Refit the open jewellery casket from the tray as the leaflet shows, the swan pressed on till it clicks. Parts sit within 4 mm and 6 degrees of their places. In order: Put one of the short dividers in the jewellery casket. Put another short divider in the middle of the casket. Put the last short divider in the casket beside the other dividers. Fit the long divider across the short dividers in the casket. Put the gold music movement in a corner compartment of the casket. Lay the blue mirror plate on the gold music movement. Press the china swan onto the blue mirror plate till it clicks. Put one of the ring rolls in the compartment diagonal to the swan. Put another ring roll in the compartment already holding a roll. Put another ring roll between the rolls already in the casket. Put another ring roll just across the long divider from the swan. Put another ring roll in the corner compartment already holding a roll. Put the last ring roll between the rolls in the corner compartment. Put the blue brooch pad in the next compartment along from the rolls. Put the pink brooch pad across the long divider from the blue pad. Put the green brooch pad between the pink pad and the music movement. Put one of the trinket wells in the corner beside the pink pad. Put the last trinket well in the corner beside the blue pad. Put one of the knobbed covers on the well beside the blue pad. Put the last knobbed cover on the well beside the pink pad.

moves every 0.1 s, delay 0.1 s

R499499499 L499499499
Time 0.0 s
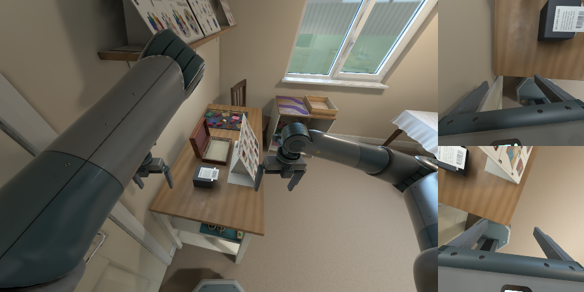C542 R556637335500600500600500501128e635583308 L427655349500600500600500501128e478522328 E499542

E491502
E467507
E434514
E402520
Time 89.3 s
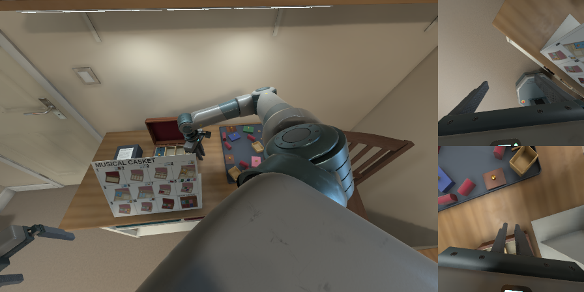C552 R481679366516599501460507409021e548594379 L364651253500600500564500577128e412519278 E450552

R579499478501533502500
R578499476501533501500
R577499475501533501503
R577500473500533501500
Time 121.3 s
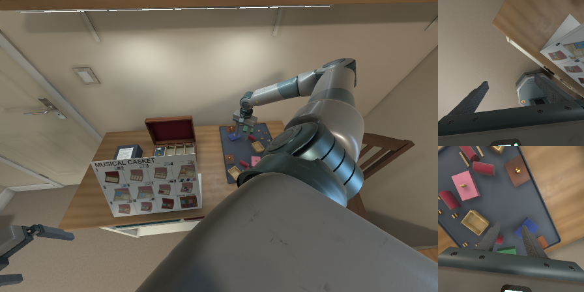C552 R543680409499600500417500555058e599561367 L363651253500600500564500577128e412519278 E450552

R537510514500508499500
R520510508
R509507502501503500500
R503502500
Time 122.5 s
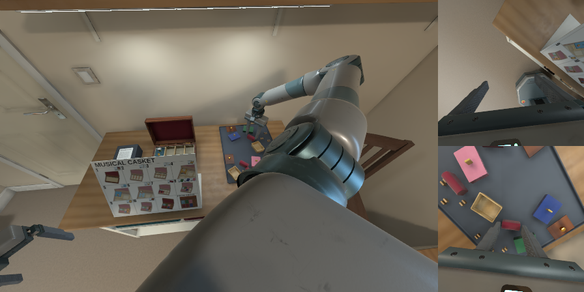C552 R555686414500600500422500563058e599562367 L363651253500600500564500577128e412519278 E450552

R500502498
hold
hold
hold
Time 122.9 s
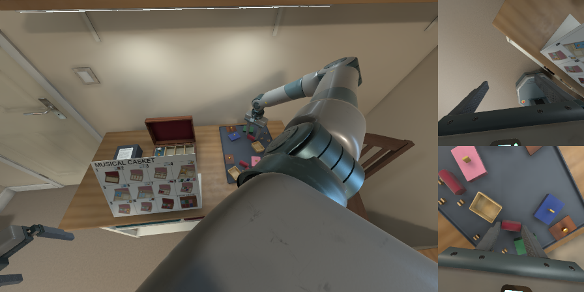C552 R556687414500600500422500563058e599563367 L363651253500600500564500577128e412519278 E450552

R500499499500500500482
hold
hold
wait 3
R500488498
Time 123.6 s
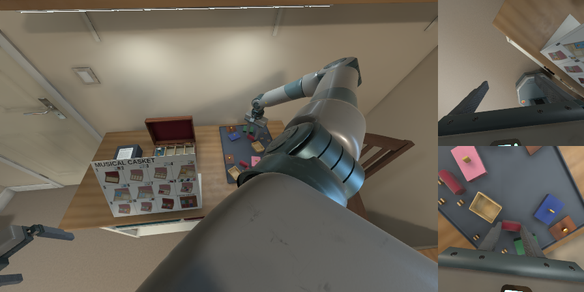C552 R556687414500600500422500563052e599563367 L363651253500600500564500577128e412519278 E450552

R498476497
R486466493500496500500
R471464487500492500500
R450473479500489500500
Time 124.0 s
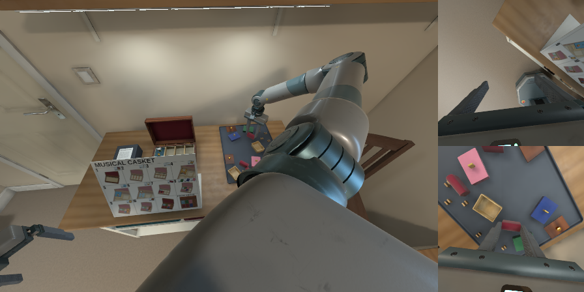C552 R553680413501600500421500561052e600559366 L363651253500600500564500577128e412519278 E450552

R435484473500488500500
R425493470500487500500
R422497469500487500500e469537516
R421497469500487500500
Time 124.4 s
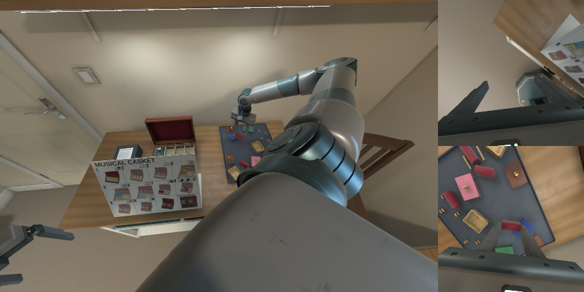C552 R531675405501600500413501549052e597563368 L363651253500600500564500577128e412519278 E450552

R421497468500487500500
R421497467500487501500
R421498467500487501500
R420498467500488501500
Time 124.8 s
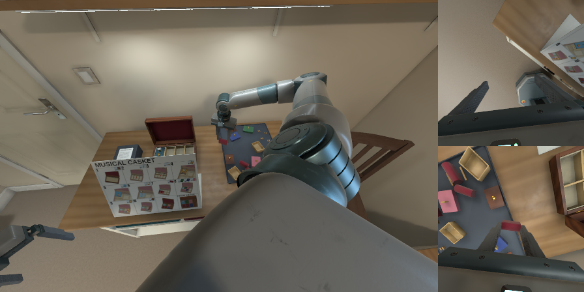C552 R504675394500600500406500535052e584577374 L363651253500600500564500577128e412519278 E450552

R421498468500488500500
R421498468500487500500e430533510
R421498468500487500500
R421497468501487500500
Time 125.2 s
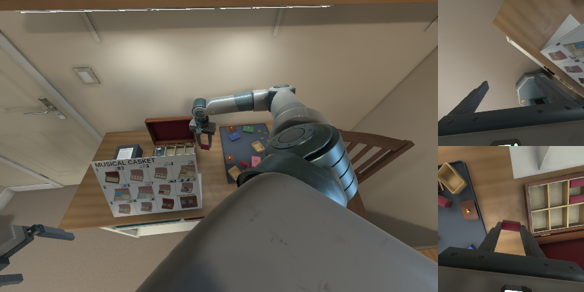C552 R477675383501600500402501520052e563590378 L364651253500600500564500577128e412519278 E450552

R421497467501487500500
R421497467501487501500
R422498467500488501500
R427500469500489501500
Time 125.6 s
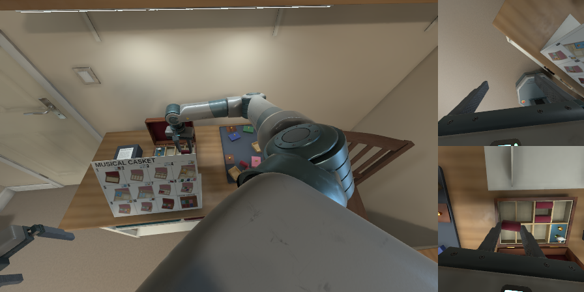C552 R450674373501600500400501505052e538599378 L364651253500600500564500577128e413519278 E450552

R435502473500490501500
R453507480501491501500
R471511487501493501500
R487509493
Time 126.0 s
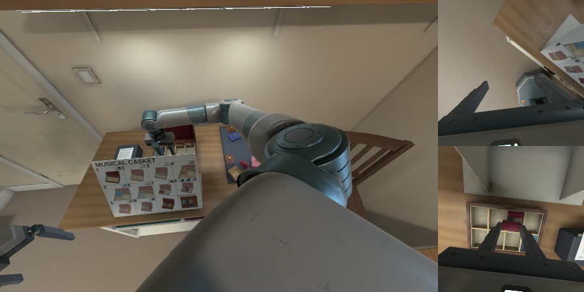C552 R430676365501600500400500493052e516603374 L364651253500600500564500577128e413519279 E450552

hold
R500501499500499500500
R500500499
hold
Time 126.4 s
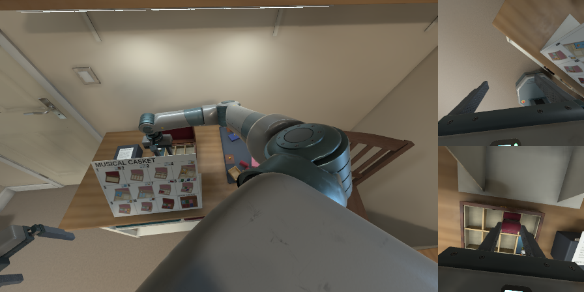C552 R427678364500600500400500490052e512604372 L364651253500600500564500577128e413519278 E450552

hold
hold
R500500498
R500501499
R500504499
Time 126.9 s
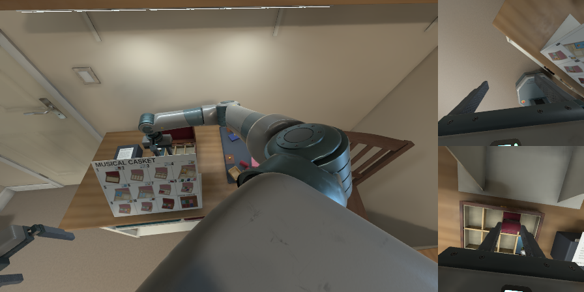C552 R427678364500600500400500490052e512604372 L364651253500600500564500577128e413519278 E450552

R500505499
R501505498
R501505498
R501505499
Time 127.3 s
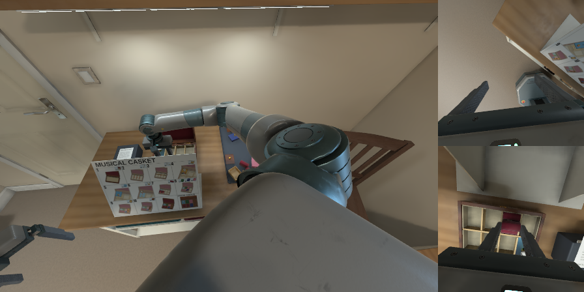C552 R427680364500600500401500490052e512605372 L364651253500600500564500577128e413519278 E450552

R500499499500500500500
R501499499500500499500
hold
hold
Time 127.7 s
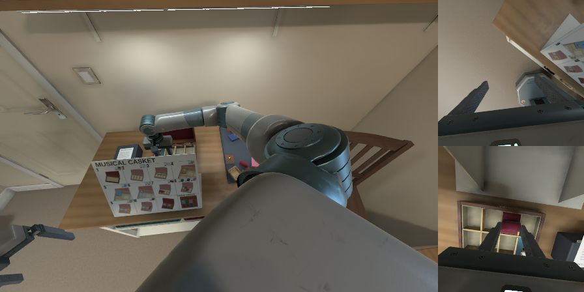C552 R427680364500600500401500490052e512605372 L364651253500600500564500577128e413519279 E450552

hold
hold
hold
hold
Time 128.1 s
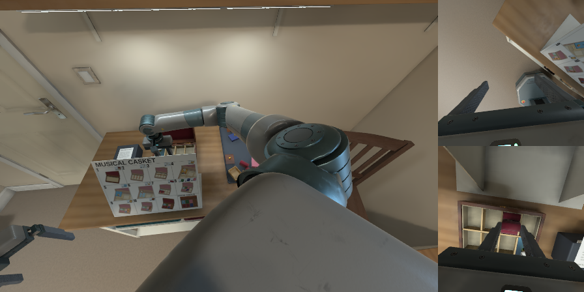C552 R427680364500600500400500490052e512605372 L364651253500600500564500577128e413519279 E450552

hold
R501497499500500499500
hold
hold
hold
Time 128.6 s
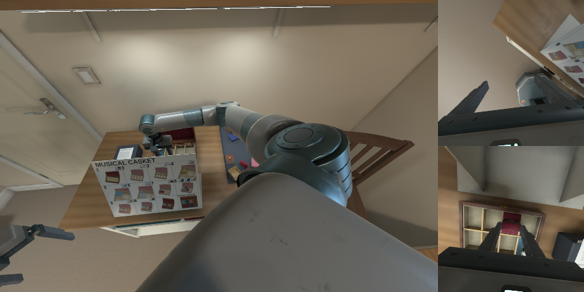C552 R428680364501600500401501490052e512605372 L364651253500600500564500577128e413519278 E450552

R500501498
R500503498
R500505498
R500506499
R500506499
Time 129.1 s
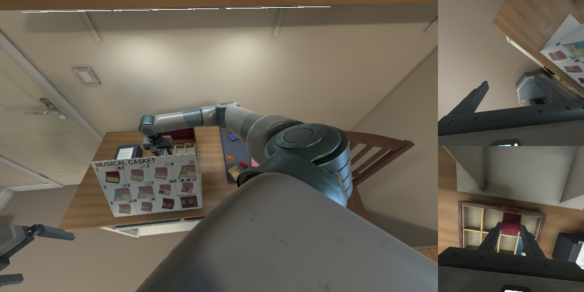C552 R427681364501600500401501490052e511605371 L364651253500600500564500577128e413519278 E450552

R500506499
R501506499
R501506499
R501506499
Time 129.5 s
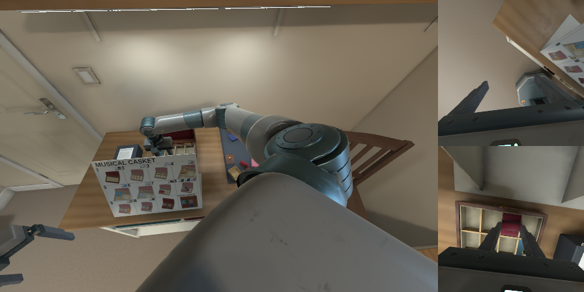C552 R427683364501600500401501490052e511606371 L364651253500600500564500577128e413519278 E450552

R500505498
R500505499
R500505499
hold
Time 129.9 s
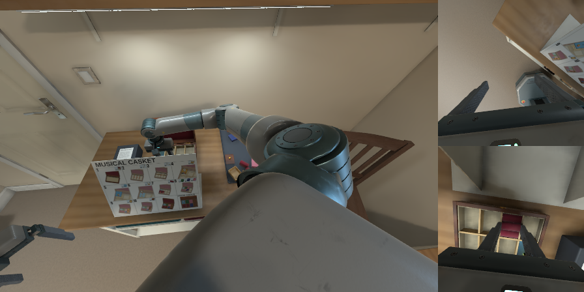C552 R427685364501600500401501490052e511607370 L364651253500600500564500577128e413519278 E450552

hold
hold
R500499499500500500510
R500499499500500500506
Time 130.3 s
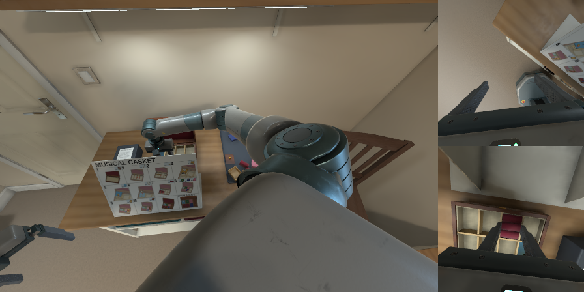C552 R427686364501600500401501490052e511608370 L364651253500600500564500577128e413519279 E450552

hold
hold
R501496498
R501488498500498500500
R507481500500492500500
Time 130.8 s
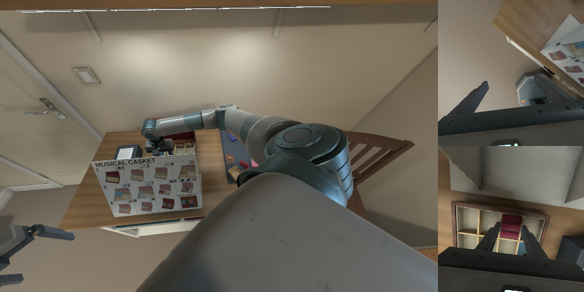C552 R428686363501600500401501490058e511607370 L364651253500600500564500577128e413519278 E450552

R521480502500479500500
R540484504500468500500
R558490506499462500500
R571494507499459500500
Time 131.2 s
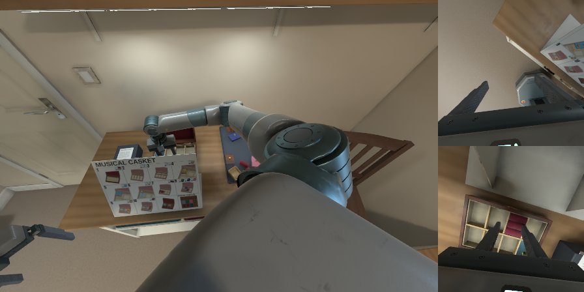C552 R434681364501600500404501470058e518604374 L364651253500600500564500577128e413519279 E450552

R578498507499456500500
R579499506499454500500
R580499505499453499500
R579498503499452499500
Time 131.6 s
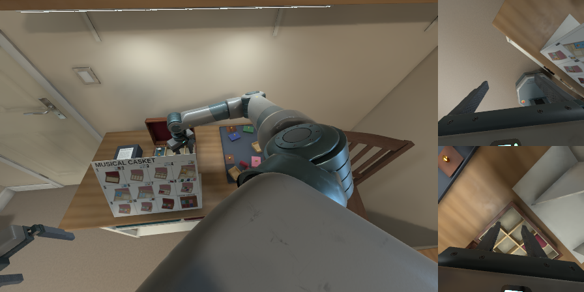C552 R461680368500600500437500423058e547594379 L364651253500600500564500577128e412519278 E450552

R580499500499452499500
R579499498499452500500
R579499496500452500500
R579499493500452500500
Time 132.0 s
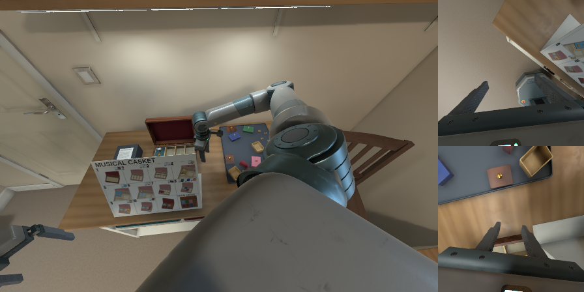C552 R485680368500600500482500402058e566586378 L364651253500600500564500577128e412519278 E450552

R579499490500452500500
R579499489499453500500
R579499487499455499500
R574500488500458499500
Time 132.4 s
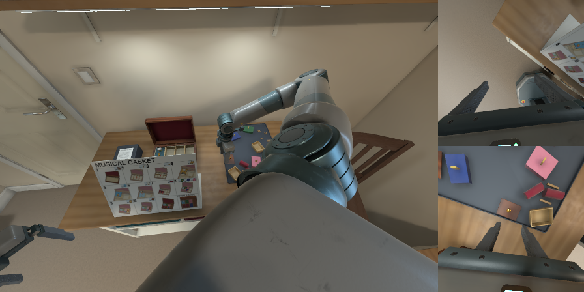C552 R512680366500600500538500407058e587573373 L364651253500600500564500577128e412519278 E450552

R563503489500461500500
R548507491500466500500
R529509494500475500500
R514509496500484499500
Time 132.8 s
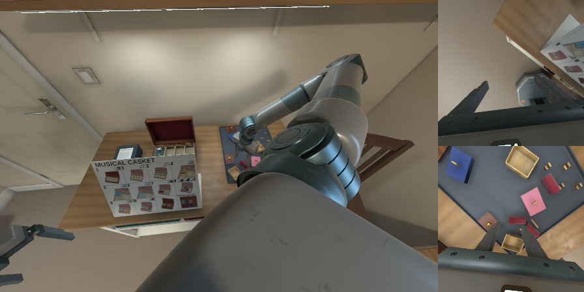C552 R534681363500600500576501435058e601560366 L363651253500600500564500577128e412519279 E450552

hold
hold
hold
R500499499500500500500
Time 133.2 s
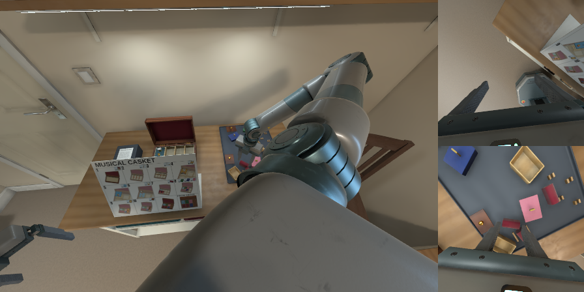C552 R538683362500600500584500446058e602559365 L363651253500600500564500577128e412519278 E450552

hold
R500499499
hold
R500503499
R500508499
R500510499
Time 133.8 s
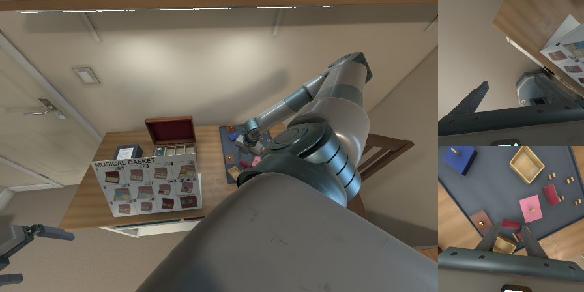C552 R538684362500600500584500446058e601560365 L363651253500600500564500577128e412519278 E450552

R500508499
R500505499
hold
R500501499
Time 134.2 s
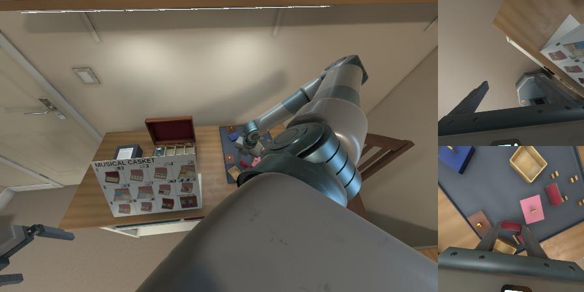C552 R538687362500600500584500446058e600562366 L363651253500600500564500577128e412519278 E450552

hold
R500499498500500500482
hold
hold
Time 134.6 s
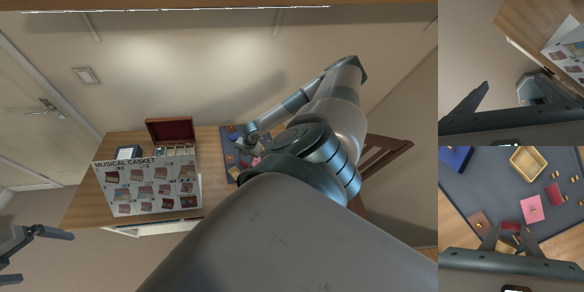C552 R538687362500600500584500446052e600562366 L363651253500600500564500577128e412519278 E450552

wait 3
R500489499
R498478500500499500500
R489468503500496500500
R475465507500493500500
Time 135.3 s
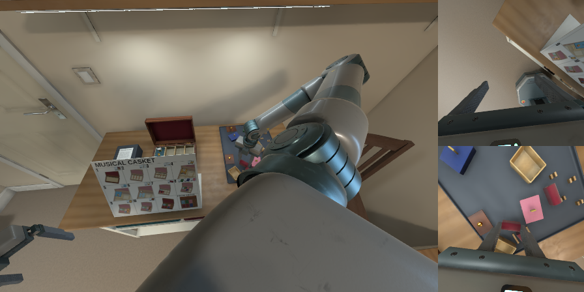C552 R538685363500600500584500446052e601560365 L363651253500600500564500577128e412519278 E450552

R455473513500491500500
R438483519500490500500
R427492522500490500500e453539526
R423496524500490500500e444537528
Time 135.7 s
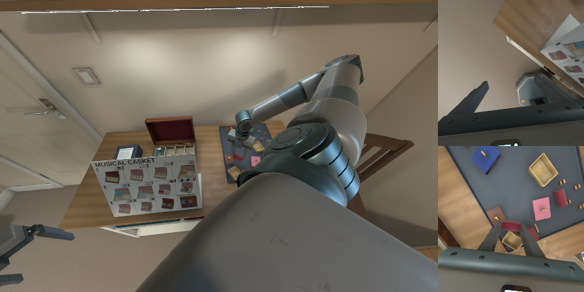C552 R525675367500600500589500455052e597563369 L363651253500600500564500577128e411519279 E450552

R422497522501489500500
R422497520501489500500
R422497515501489500500
R421497512501489501500
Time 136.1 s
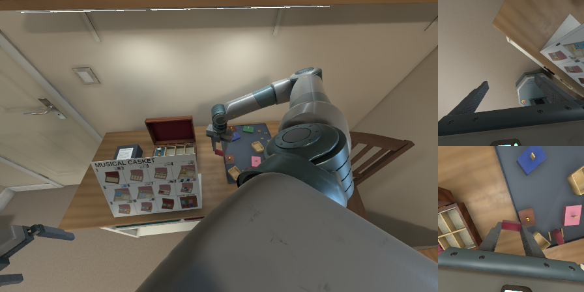C552 R499675375501600499594499466052e578575377 L364651253500600500564500577128e412519278 E450552

R420497507501489501500
R419498503501489501500
R419498498501489500500
R420498493501489500500
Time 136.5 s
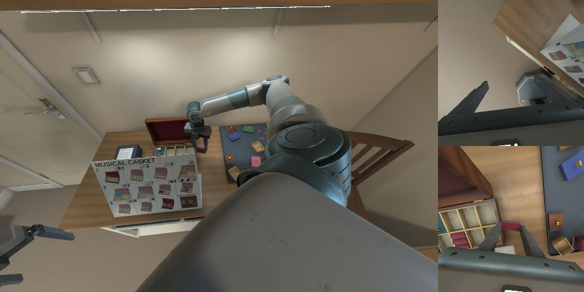C552 R472674378500600499598500479052e554585382 L364651253500600500564500577128e412519278 E450552

R420497488501488500500
R420497484501488501500
R421497481501489501500
R422498481501490501500
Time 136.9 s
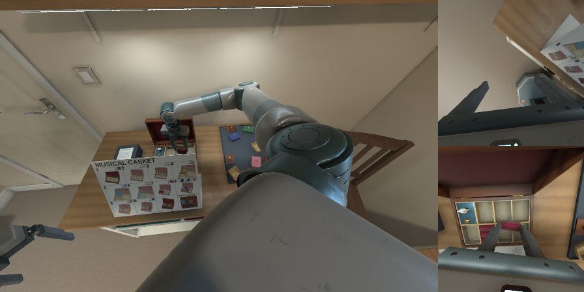C552 R444674376501600499600499493052e527590381 L364651253500600500564500577128e413519278 E450552

R428500482500491501500
R437503484501491501500
R455508488501492501500
R473511493501494501500
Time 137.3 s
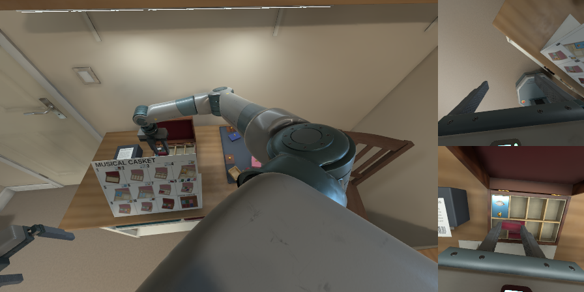C552 R419674370501600499600499504052e503592375 L364651253500600500564500577128e413519278 E450552

R489509497
hold
R500501499
hold
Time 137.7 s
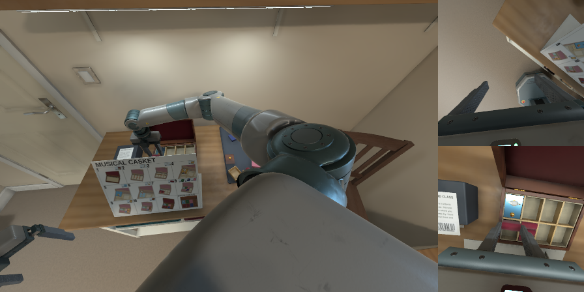C552 R412678368500600500600500509052e496593371 L364651253500600500564500577128e413519278 E450552

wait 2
R500499498500499500500
R501501497
R501503497
R501504498
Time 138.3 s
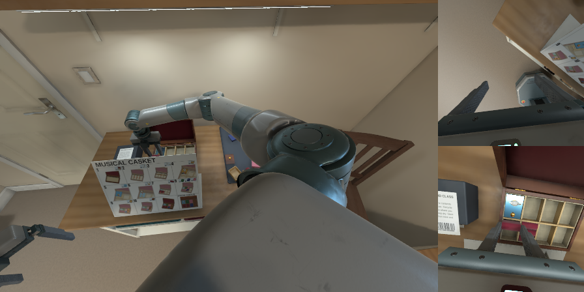C552 R412678368500600500600500510052e496594371 L364651253500600500564500577128e413519278 E450552

R501505499
R500505499
R500506499
R500506499
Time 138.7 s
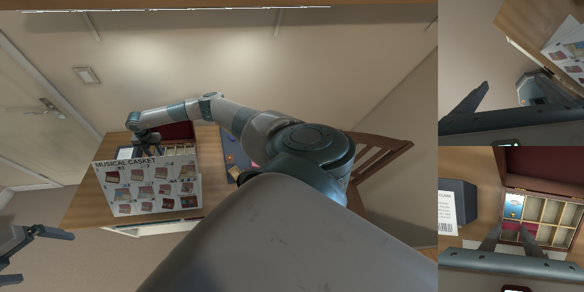C552 R412680368500600500599500510052e496595371 L364651253500600500564500577128e413519278 E450552

R501506499
R501506499501500500500
R501505499
R500505499
